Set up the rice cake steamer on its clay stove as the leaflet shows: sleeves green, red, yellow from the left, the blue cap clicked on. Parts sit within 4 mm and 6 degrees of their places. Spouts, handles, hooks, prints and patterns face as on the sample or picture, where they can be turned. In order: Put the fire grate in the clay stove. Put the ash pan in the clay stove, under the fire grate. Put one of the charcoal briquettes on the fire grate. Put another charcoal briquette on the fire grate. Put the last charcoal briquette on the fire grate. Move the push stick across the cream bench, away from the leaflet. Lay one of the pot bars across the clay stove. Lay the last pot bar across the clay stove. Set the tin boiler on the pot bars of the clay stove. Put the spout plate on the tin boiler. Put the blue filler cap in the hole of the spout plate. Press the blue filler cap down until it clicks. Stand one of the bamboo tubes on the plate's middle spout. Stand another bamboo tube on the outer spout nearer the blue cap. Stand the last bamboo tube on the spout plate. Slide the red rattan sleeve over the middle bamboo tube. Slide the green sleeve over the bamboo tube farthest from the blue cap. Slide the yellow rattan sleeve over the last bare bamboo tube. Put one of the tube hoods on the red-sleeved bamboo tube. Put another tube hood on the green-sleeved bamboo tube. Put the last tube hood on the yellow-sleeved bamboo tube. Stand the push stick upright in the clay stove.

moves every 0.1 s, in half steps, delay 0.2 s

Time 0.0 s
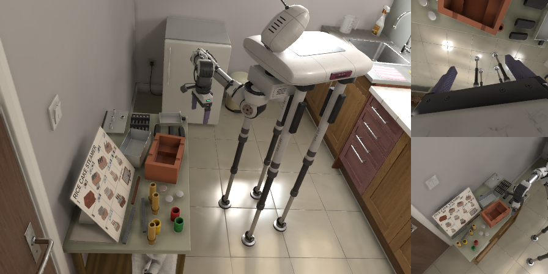C539 R521709547500600500454500589110e519680632

hold
R500496500
R500484500e500484500
R500470500e500468500
R500456500e500456500
R500448500e500452498
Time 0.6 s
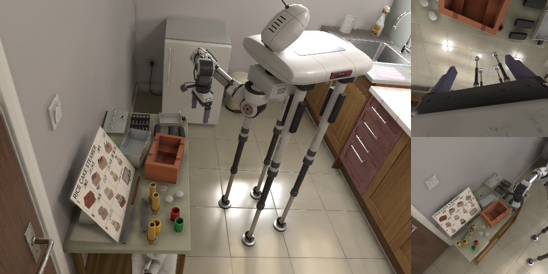C539 R521704547500600500454500589110e519677632

R500444500e500450498
R500450500e500452500
R500454500e500454500
R500456500e500456500
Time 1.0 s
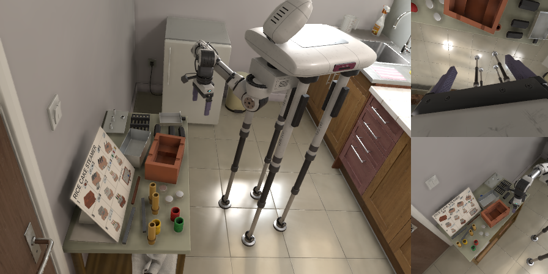C539 R521694547500600500454500589110e519667632

R500456500e500456500
R500456500e500456500
R500456500e500456500
R500458500e500456500
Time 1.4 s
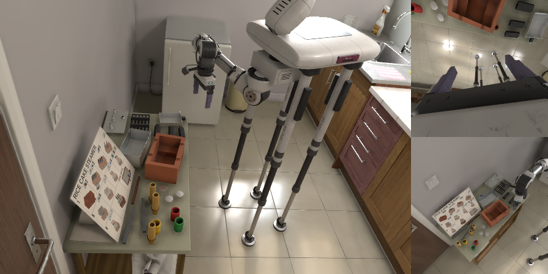C539 R521685547500600500454500589110e519657632

R500464500e500458502
R500476500e500468502
hold
R500498500
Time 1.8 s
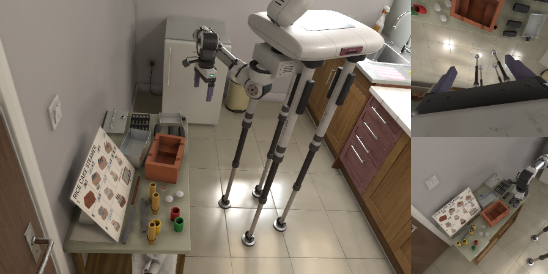C539 R521678547500600500455500589110e519649632

hold
hold
hold
B500501499
B499505493
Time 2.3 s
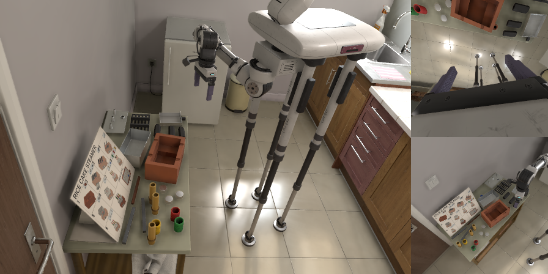C539 R521678547500600500455500589110e519649632

B498512484
B496520473
B495527463
B494533455
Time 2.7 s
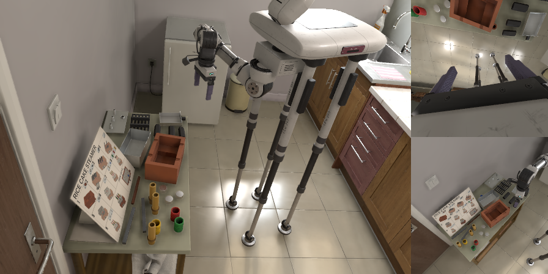C539 R521678549500600500459500591110e522649634

B494538449
B493541446
B493542444
B494541445
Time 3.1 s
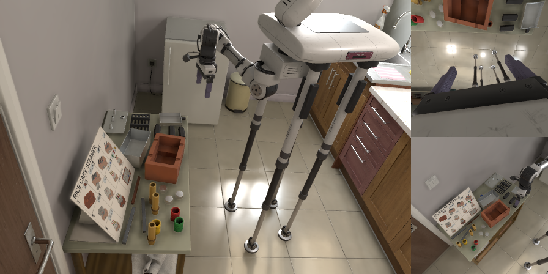C539 R522678554500600500473500596110e535649638

B494539447
B494535452
B495530459
B496524467
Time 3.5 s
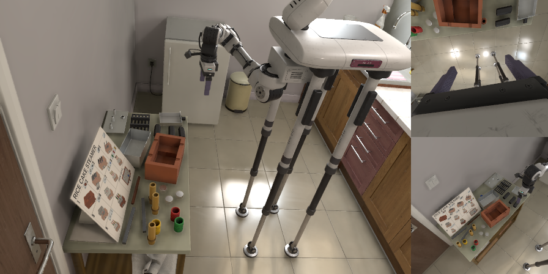C539 R524678559500600500488500599110e549649641

B497517477
B498508488
hold
hold
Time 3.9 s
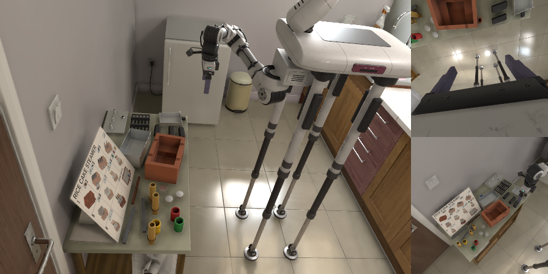C539 R524678561500600500493500600110e556649641

hold
hold
hold
hold
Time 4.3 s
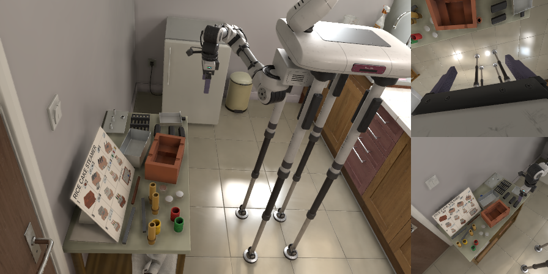C539 R524678562500600500493500600110e556649641

R500498500500500500482
R498490502
R494484506
R479494517
R464514530e505514510
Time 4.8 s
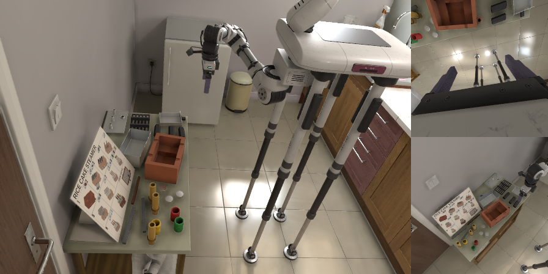C539 R524677562500600500493500600110e556648641

R451546543e523510520
R442572550e524522526
R438588556e514544527
R436594558500498500500e514538523
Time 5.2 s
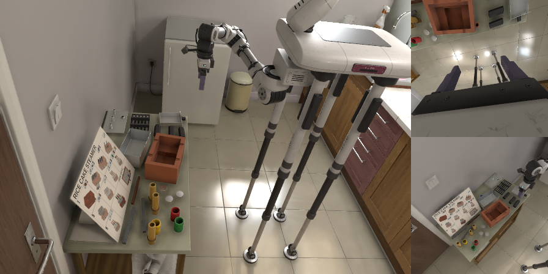C539 R515684570500600500493500600092e559651644

R432596557e515524517
R432594557e505530512
R428592555500498502500e493544510
R424592553
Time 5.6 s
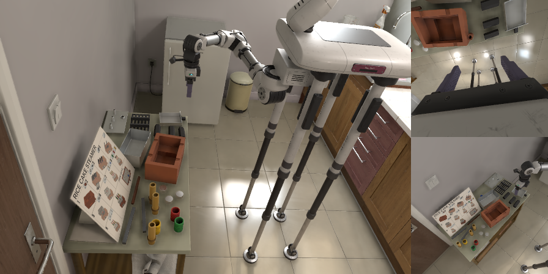C539 R503701580501600500492500600092e560659648

R418588550
R416586548
R413584546502498502500e465544486
R409582546e459542479
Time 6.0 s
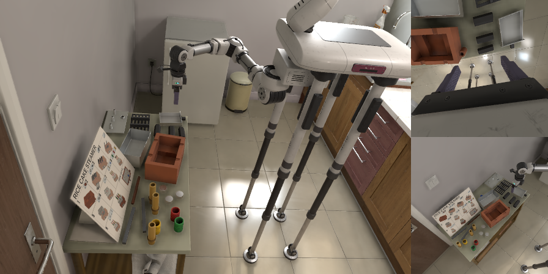C539 R485721593501600499492501600092e556670648

R407578546e454548473
R407580544e452558469
R407582542500498502500e447552460
R407584538
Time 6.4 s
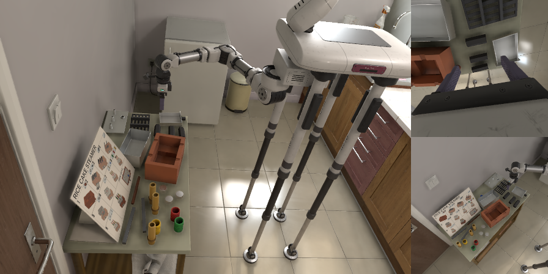C539 R466738602500600500491500600092e547680643

R411588534
R420592530
R436592524
R455584515502500500500e465536449
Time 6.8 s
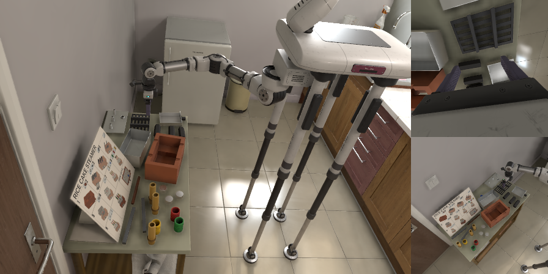C539 R451754609500600499490501599092e536690632

R474562506
R488540501
R496520498500500502500
R498506498
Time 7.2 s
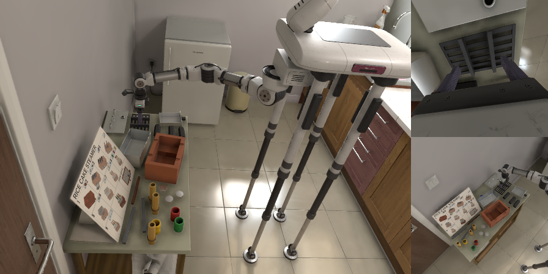C539 R442769612501600500490500599092e530697625

hold
hold
R498510502
R498518506498500500500
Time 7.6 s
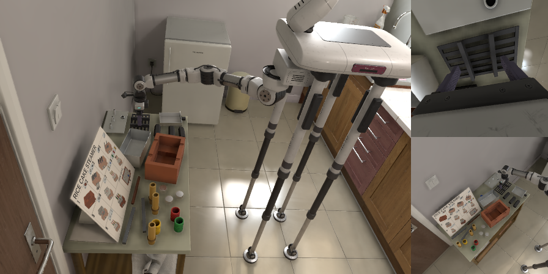C539 R442771612500600500490500599092e531697625

R500524504
R500524500
R500520498
R500514500500500500476
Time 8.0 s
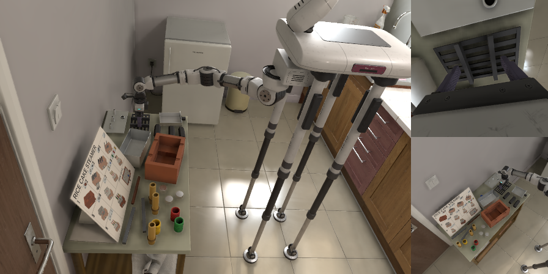C539 R442775613500600499490501599092e530700624

hold
hold
hold
hold
